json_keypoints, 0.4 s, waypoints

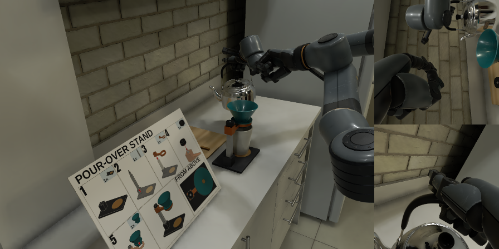R 609 -463 1062, 29 -19 -94, 7 -97 22, 0, tips 67 95 79, 25 45 63, 6 44 55, -14 42 48. L 502 -64 1177, 77 8 -63, -29 93 -24, 0, tips 35 -77 94, 30 -110 120, 6 -40 65, -13 -37 59. Base. Camera 491 783 1466, 23 -86 -45, -97 -23 -5
{"right": {"points": [574.7, -440.0, 1175.0, 608.7, -452.9, 1060.2, 610.1, -472.4, 1064.6], "thumb": [67.3, 94.9, 78.6], "index": [25.0, 44.7, 63.1], "middle": [5.6, 44.4, 55.4], "ring": [-13.6, 41.6, 48.4]}, "left": {"points": [409.0, -73.0, 1252.4, 498.9, -54.6, 1174.5, 504.6, -73.1, 1179.3], "thumb": [35.1, -76.8, 94.1], "index": [29.6, -110.1, 120.1], "middle": [5.6, -40.3, 64.7], "ring": [-13.0, -37.2, 59.4]}, "base": [0.0, 0.0, 0.000]}

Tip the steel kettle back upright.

{"right": {"points": [595.5, -454.5, 1153.5, 628.2, -473.8, 1039.2, 624.5, -493.1, 1043.2], "thumb": [67.0, 94.9, 79.0], "index": [25.1, 45.5, 60.1], "middle": [5.6, 46.6, 53.1], "ring": [-13.6, 43.3, 47.3]}, "left": {"points": [407.4, -72.8, 1253.0, 497.3, -54.5, 1175.1, 503.1, -73.0, 1179.9], "thumb": [35.2, -77.1, 94.6], "index": [29.7, -110.2, 120.1], "middle": [5.6, -40.7, 64.1], "ring": [-12.8, -36.8, 59.4]}}
